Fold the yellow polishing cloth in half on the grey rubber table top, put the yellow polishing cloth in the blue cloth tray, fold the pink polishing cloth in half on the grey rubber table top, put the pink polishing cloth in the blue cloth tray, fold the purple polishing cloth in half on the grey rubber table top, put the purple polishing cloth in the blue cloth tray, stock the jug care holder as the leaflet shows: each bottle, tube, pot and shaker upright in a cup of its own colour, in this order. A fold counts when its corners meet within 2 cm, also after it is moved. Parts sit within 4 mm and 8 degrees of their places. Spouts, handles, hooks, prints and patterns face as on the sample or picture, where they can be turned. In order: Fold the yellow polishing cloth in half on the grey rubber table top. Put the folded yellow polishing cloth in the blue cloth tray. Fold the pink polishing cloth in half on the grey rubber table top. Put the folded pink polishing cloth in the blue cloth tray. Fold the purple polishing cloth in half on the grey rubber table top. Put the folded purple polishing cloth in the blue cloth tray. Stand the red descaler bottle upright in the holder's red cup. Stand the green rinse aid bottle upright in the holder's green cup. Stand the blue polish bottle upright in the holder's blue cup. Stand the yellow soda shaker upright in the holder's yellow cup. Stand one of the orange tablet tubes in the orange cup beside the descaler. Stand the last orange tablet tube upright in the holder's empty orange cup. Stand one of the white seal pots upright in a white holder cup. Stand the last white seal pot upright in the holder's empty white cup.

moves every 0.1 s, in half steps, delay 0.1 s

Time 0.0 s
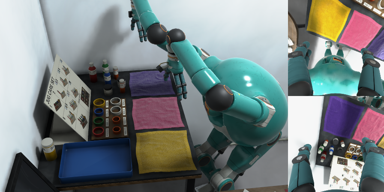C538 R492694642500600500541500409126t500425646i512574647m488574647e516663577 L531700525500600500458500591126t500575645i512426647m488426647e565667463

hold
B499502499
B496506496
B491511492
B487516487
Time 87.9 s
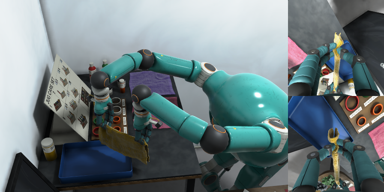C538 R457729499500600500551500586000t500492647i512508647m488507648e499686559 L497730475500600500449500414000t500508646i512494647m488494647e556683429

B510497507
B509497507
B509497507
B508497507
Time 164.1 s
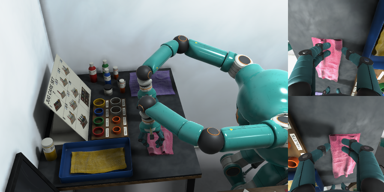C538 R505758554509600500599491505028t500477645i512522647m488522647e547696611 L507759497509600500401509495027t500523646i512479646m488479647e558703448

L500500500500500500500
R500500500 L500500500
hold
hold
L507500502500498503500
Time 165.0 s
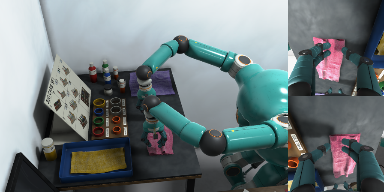C538 R505758554509600500600491505028t500477645i512522647m488522647e547696611 L511760498504600500400504493027t500523646i512479646m488479647e560703444

L524516505500496511500
L521518505500496511500
L520520503500498511500
L517526503498498507500
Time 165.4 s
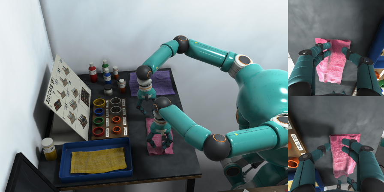C538 R505758554509600500600491505028t500477645i512522647m488522647e547696611 L515763499494600500401494490027t500523646i512479646m488479647e562702439

L514530503
L508528503500500500500
L504520501
L503512500
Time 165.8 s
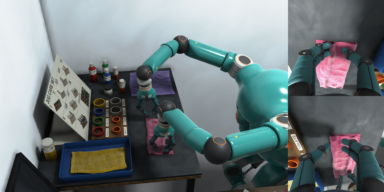C538 R505758554509600500600491505028t500477645i512522647m488522647e547696611 L518769499492600499401492490027t500523646i512479646m488479647e563704437

Li500500501m500499500e501498499
hold
hold
hold
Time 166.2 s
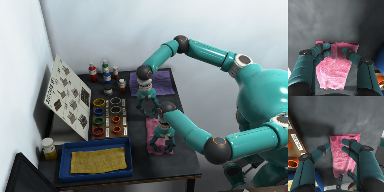C538 R505758554509600500600491505028t500477645i512522647m488522647e547696611 L518770499492600499401492490027t500523646i512479647m488479646e563705437

hold
hold
L500502500
hold
L500504500
Li500500499
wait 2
L500502500
L503502500m500499501
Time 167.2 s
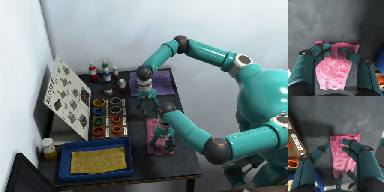C538 R505758554509600500600491505028t500477645i512522647m488522647e547696611 L518770499492600499401492490027t500523646i512479646m488479646e563705437

L508502500i500499501
L510502499i500499501
L508502500m500497501
L508502500
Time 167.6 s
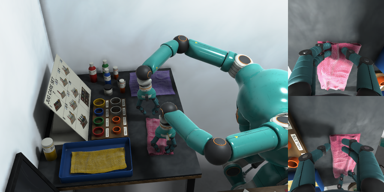C538 R505758554509600500600491505028t500477645i512522647m488522647e547696611 L520771499492600499401492490026t500523646i512480646m488481646e563705436

L511502500i500498501m500496501
L511502500i500497501
L511502500m500495501
L511502500i500496501
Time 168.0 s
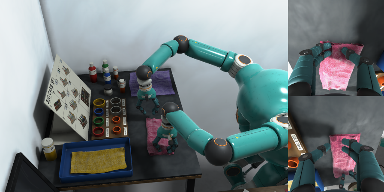C538 R505758554509600500600491505028t500477645i512522647m488522647e547696611 L522771499492600499401492490026t500523646i512480646m488480646e563704435

L510502499m500495501
L510502499i500496502m500494502
L508504500i500496502
hold
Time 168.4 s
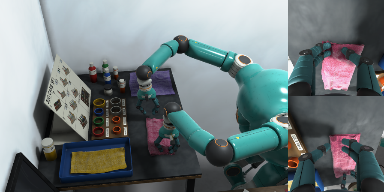C538 R505758554509600500600491505028t500477645i512522647m488522647e547696611 L523770499492600499401492490026t500523646i512480646m488479646e564704434

L503502500i500495501
Lm500494501
hold
Li500495501
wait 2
L501494501500500497500m500496501
